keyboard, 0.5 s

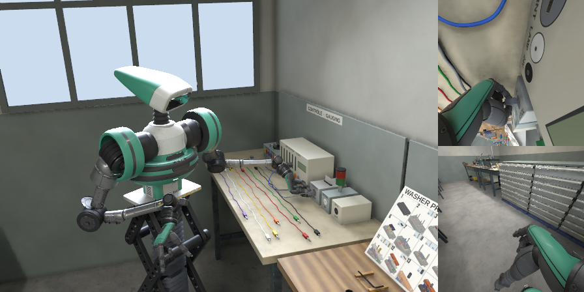R -187 758 1096, 43 80 -41, -70 1 -72, 72, tips 15 -12 123, 15 106 124, 6 43 74, -10 40 66, -22 39 60. L 423 786 1695, 78 1 -63, 13 -98 14, 0, tips 7 -48 118, 14 -74 126, 7 -45 63, -10 -43 56, -22 -42 51. Base. Camera 850, -1 30 95, 100 5 0

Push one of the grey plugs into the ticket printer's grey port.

R> x1 L> a11 r1 s3 thumb -2 18 11 index -5 -19 15 middle 0 -1 -1 little 0 0 -1
